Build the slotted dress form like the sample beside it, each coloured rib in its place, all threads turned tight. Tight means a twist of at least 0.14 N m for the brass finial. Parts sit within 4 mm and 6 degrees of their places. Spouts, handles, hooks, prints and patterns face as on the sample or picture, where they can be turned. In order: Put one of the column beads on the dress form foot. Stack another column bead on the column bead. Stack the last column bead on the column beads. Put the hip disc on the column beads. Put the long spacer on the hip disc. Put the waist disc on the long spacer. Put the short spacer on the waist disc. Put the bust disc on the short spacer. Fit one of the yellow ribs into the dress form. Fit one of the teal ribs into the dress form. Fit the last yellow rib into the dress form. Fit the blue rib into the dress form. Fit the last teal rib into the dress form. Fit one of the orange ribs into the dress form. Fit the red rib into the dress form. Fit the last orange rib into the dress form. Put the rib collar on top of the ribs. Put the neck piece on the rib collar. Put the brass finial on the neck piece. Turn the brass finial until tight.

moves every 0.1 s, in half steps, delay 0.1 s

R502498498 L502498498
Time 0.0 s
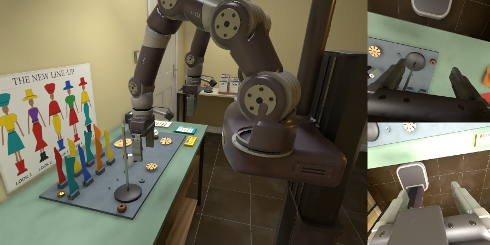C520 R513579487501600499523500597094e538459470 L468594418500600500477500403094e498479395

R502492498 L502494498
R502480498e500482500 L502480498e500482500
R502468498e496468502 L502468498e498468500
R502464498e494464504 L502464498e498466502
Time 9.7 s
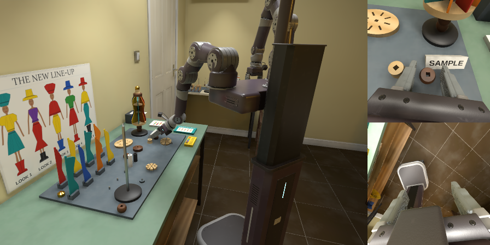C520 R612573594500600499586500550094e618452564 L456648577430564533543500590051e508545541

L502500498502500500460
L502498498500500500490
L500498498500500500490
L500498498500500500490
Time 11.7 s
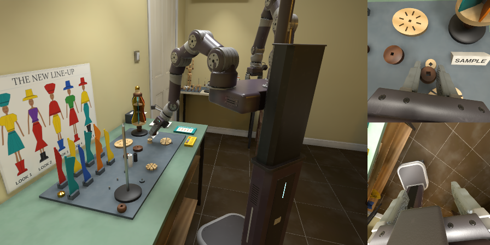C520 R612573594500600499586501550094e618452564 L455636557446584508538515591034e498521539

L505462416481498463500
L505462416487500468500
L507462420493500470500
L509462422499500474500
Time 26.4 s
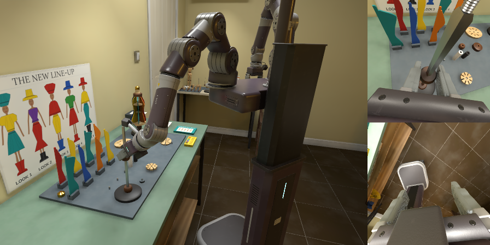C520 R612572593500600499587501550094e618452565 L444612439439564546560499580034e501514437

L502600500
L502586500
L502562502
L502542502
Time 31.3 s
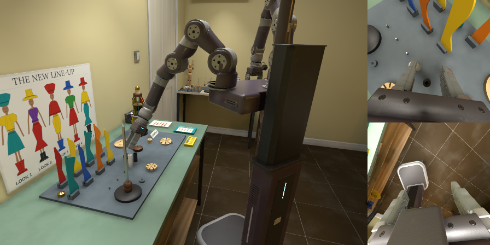C520 R612573594500600499587500550094e618452565 L432631501455580462450512585051e494528507

Re500500502 L479518527495480524500e493554536
Re500500504 L481522525495482524500e491554536
Re500500504 L483524521497484522500e491554530
Re500500504 L487520518497488518500e495548522
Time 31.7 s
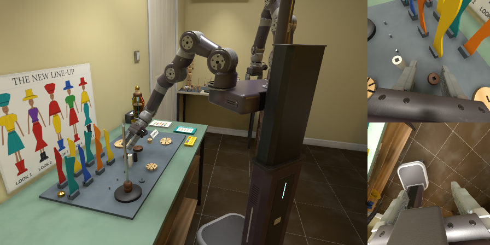C520 R612573594500600499587500550094e618452565 L427635508448570451435506576051e493540515

Re500500504 L492516512500494512500e498536514
L496508504500498506500
hold
hold
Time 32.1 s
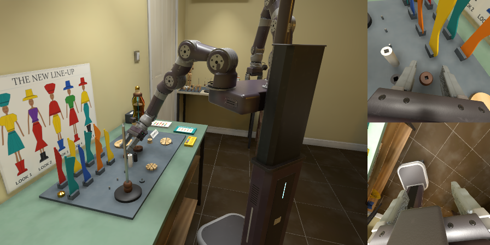C520 R612573594500600499587500550094e618452566 L424639510445564446430500571051e492548518

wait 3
L502498498
hold
hold
L502510498
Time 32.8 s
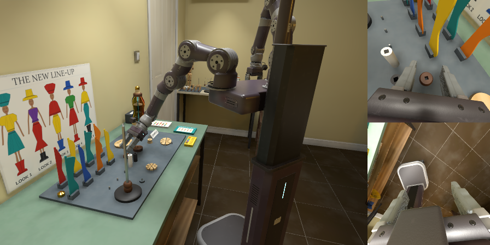C520 R612573594500600499586500550094e618452566 L424639510445564446430500572051e492548518

L502524498
Re500500502 L502536498500500502500e494534506
Re500500504 L500540500e492536508
Re500500504 L502536500e494532504
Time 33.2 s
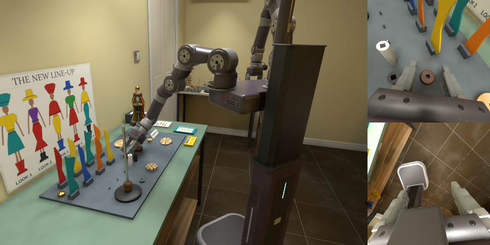C520 R612573594500600499586500550094e618452566 L425645510445564446430500571051e491552518

L502524500502500500460e500522500
L502510498502500500460e500510498
L500500498500500500460e500502500
L500498498500500500490e500500500
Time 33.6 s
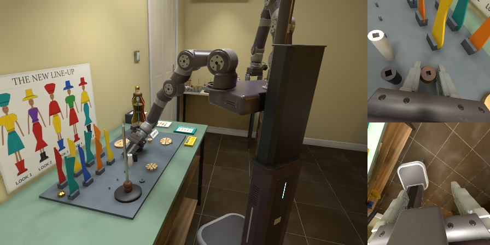C520 R612573594500600499586500550094e618452565 L425650510445564446430500571034e491557519

L500498500500500500490e500500500
L502498500500500500490e502498500
Le502500500
hold
hold
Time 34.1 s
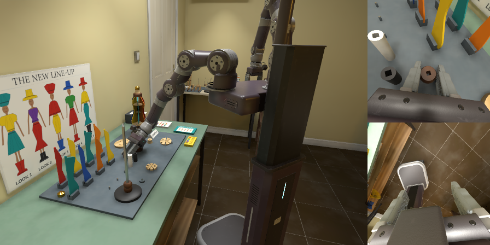C520 R612573594500600499586500550094e618452565 L424650510445564446430500571034e491557519

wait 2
L500486498
L500470496
L507450484
L515436467500498500500
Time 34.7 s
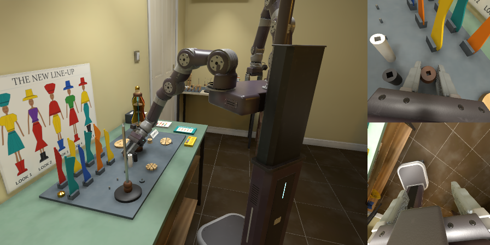C520 R612573594500600499586500550094e618452565 L424647510445564446430500572034e490554519

L522422443500494500500
L529410423500492500500
L533404413498492500500
Re500500502 L535404411498492500500e508394456
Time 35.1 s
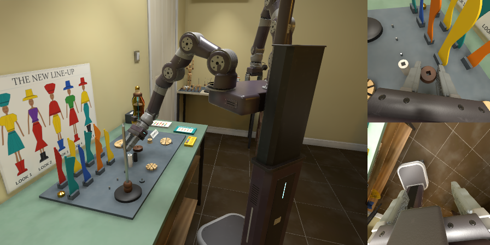C520 R612573594500600499586500550094e618452565 L429631500446565446429499570034e490535514

L535404411498492500500
Re500500504 L535402411498492500500e516398451
Re500500500 L535402411498492500500e514398452
Re500500496 L535402411498492500500e514400452
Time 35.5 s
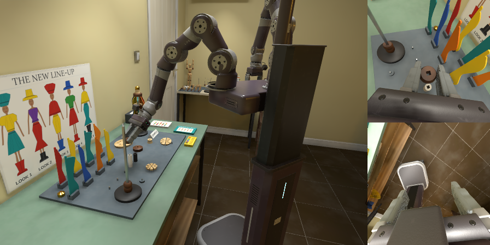C520 R612573594500600499586500550094e618452566 L436611481448565444426499567034e494512503

Re500502494 L535404409498492500500e524406449
L535404411498492500500
L535402411498492500500
Re500500498 L533404413498492500500e540416451
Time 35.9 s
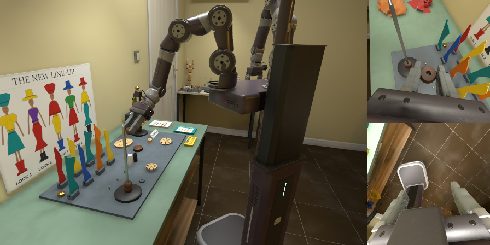C520 R612573594500600499587500550094e618452565 L444591463451565442423499564034e500491492

Re500500496 L531414421498492500500e525420461
Re500500496 L524428435498492500500e515432469
Re500500496 L516450453e507452478
L509468470
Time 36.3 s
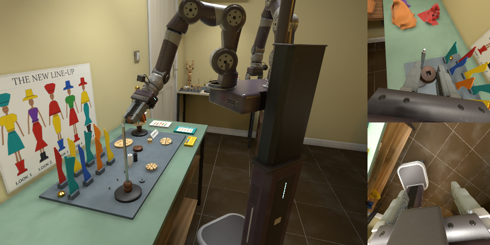C520 R613573594500600499586500550094e618452565 L450573447453564439420499560034e507474483

L504484486
hold
hold
hold
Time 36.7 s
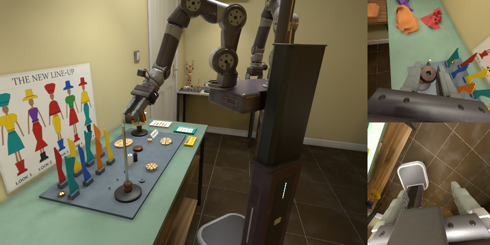C520 R612573594500600499586500550094e618452564 L452569443454564438420499559034e508471481

hold
L494498490
L487498480
L475500469
L469500463500500498500
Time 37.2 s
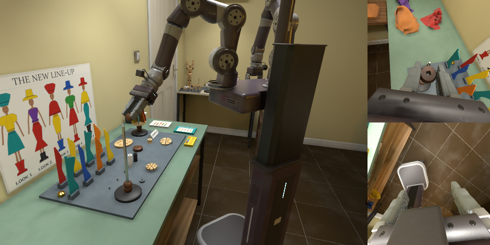C520 R612573594500600499586500550094e618452564 L450569441454564438420499559034e507471480

L475504471
L487508484
L496512494
L502516500
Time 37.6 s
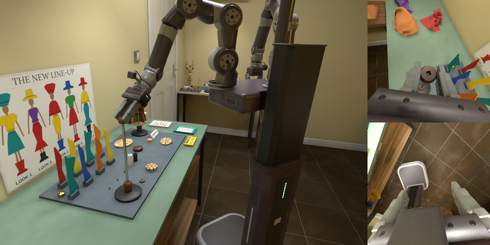C520 R612572594500600499587500550094e618452564 L445571435455565438419500559034e504473477

L502520502
L502524500
L502534500
L502550500
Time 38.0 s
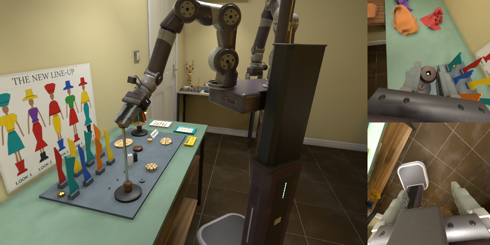C520 R612573594500600499586500550094e618452564 L445575435455565438419500559034e501477477

L502576500
L502598500
L502610500
L502616500
